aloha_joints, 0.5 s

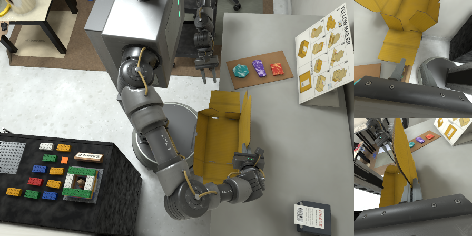R joints 71 58 -105 90 -33 40 36, 457 -275 1000, -10 82 -57, 100 7 -7, 3. L joints 22 46 -94 122 4 -36 9, 260 88 872, 28 -63 -72, -96 -13 -25, 40. Torso joints 906. Base. Camera 330 -662 2101, -14 39 -91, 98 19 -7
[0.386, 0.803, -1.636, 2.121, 0.061, -0.630, 0.151, 0.36, 1.238, 1.018, -1.832, 1.579, -0.575, 0.697, 0.627, 0.02, 0.906, 0.000, 0.000, 0.000]

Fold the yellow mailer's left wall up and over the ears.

[0.330, 0.836, -1.672, 1.916, 0.125, -0.358, 0.161, 0.36, 1.232, 1.007, -1.838, 1.568, -0.582, 0.699, 0.632, 0.00, 0.905, 0.000, 0.000, 0.000]
